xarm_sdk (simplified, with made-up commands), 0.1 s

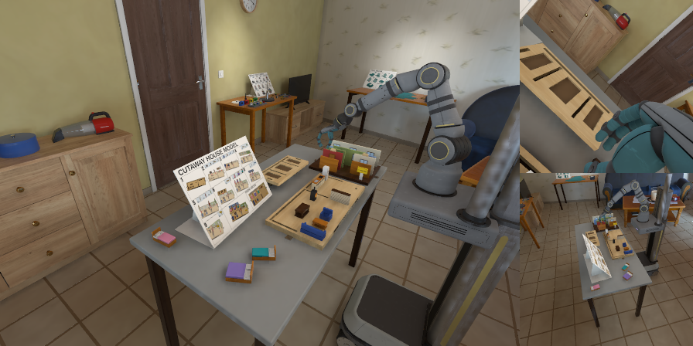R 544 -72 175, -1 2 -100, 100 -4 -1, 24, tips 13 21 105, 20 58 105, 5 58 106. Base. Camera 112 1105 637, 51 -73 -46, -81 -58 2
arm.set_servo_cartesian([544.1, -72.1, 174.9, -179.5, -1.3, 87.8])
arm.set_gripper_position(254)
arm.move_thumb(12.8, 21.2, 104.8)
arm.move_index(20.4, 58.0, 105.0)
arm.move_middle(5.3, 57.9, 105.5)
base.move(0.0, 0.0, 0.0)

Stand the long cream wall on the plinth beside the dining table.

arm.set_servo_cartesian([544.2, -151.2, 174.7, -179.6, -0.6, 69.8])
arm.set_gripper_position(257)
arm.move_thumb(12.9, 20.9, 104.9)
arm.move_index(20.4, 58.1, 105.0)
arm.move_middle(5.3, 57.7, 105.9)
base.move(-0.1, -0.2, 0.0)
